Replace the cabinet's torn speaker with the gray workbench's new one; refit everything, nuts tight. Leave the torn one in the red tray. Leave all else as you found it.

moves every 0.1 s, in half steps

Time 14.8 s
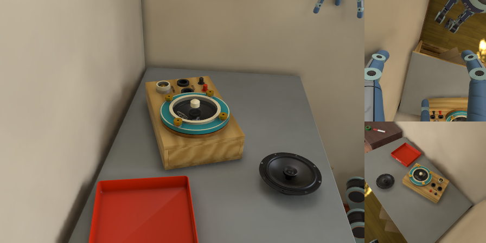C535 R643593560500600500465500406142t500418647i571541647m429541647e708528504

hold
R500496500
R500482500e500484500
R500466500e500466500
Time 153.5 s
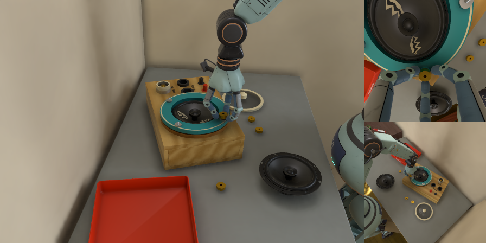C535 R534636456500600500599500515026t500480647i518511646m482511646e596513452

R500500500500492500500t500501500i496497500m504498500
R500500500500482500500i496497500m504498500
R500500500500444500500i499499500m501499500
R500500500500404500500t500506498i496498498m504498498
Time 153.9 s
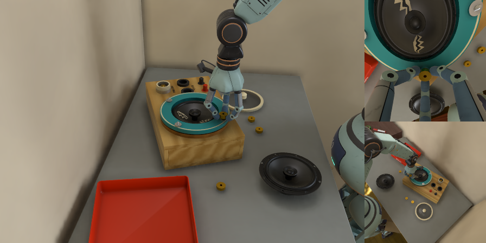C535 R534636456500600500593500537022t500480647i516510647m484509647e596513452

R500500500500388500500t500509496i492495495m509496495
R500500500500382500500t500511495i488492493m512494493
R500500500500382500500
R500500500500382500500
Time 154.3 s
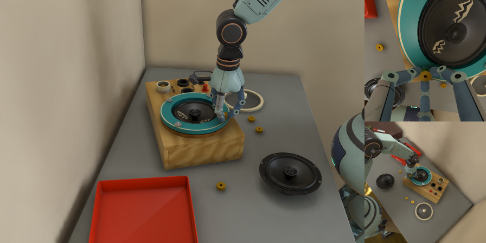C535 R534636456500600500532500595019t500483646i515510646m485508646e596513452

R500498500500382500500i489491494m511495495
R500498500500382500500
R500500498500384500500
R500500498500382500500
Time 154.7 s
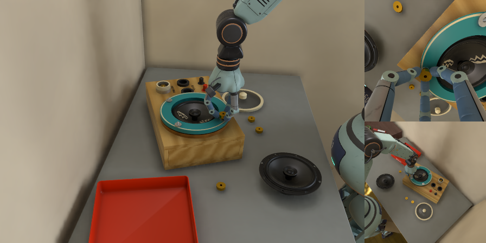C535 R534636456500600500445500584019t500483646i515510646m485508646e596513452

R500498500500384500500
R500498498500382500500
R500500498500384500500m512496494
R500500498500384500500
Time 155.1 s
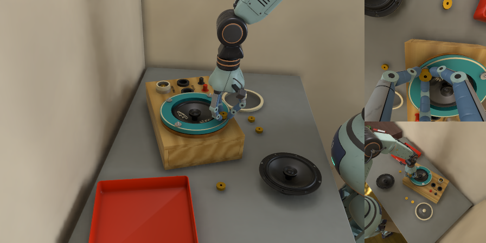C535 R534636456500600500401500511019t500483646i514510646m485508646e596513452

R502498498500382498500
R502498498500384498500
R502500498500382500500
R502500498500382500500
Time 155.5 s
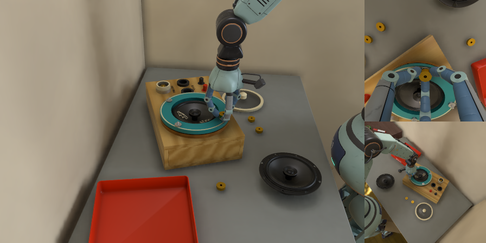C535 R534636456500600500429500430019t500483646i514510646m485509646e596513452

R502498498500382500500
R502498500500382500500
R502500500500382500500
R502498500500382500500
